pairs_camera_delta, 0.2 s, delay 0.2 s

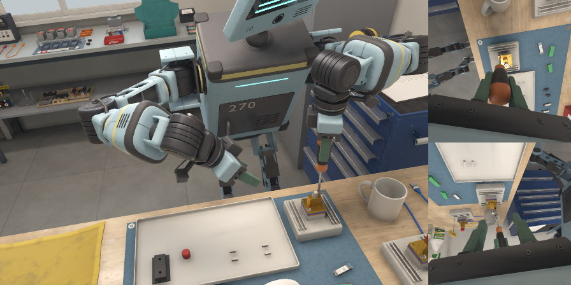R 77 71 742, 65 39 65, -42 -53 73, 50. L 259 21 770, 9 78 61, -22 62 -76, 29. Base. Camera 740, -7 -79 -61

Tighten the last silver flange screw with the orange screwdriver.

R: position x=+0 y=+0 z=+0 | L: position x=+1 y=-2 z=-1 rotation rx=+0.0 ry=+2.6 rz=+2.9 grip=-28 | base forward=+0 left=+0 turn_left=+0.0
